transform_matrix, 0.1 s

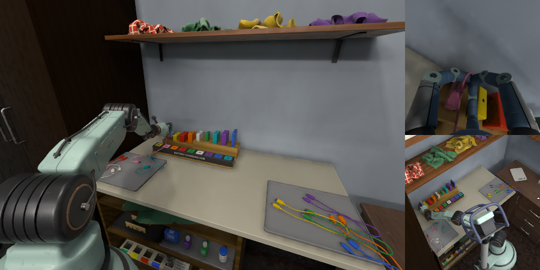R 840 274 100, 96 -2 -28, 3 -98 19, 2, tips 0 -13 133, 2 2 133, -10 6 132. Base. Camera -144 -360 551, 85 35 -40, 38 -93 0
matrix: 0.284 0.031 0.958 0.840 0.187 -0.982 -0.024 0.274 0.940 0.186 -0.284 0.100; gripper: 0.002; thumb: 0.000 -0.013 0.133; index: 0.002 0.002 0.133; middle: -0.010 0.006 0.132
base: 0.000 0.000 0.000

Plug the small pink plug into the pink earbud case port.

matrix: 0.282 0.032 0.959 0.840 0.188 -0.982 -0.022 0.274 0.941 0.187 -0.283 0.101; gripper: 0.000; thumb: 0.000 -0.009 0.130; index: -0.003 -0.002 0.128; middle: -0.007 0.004 0.130
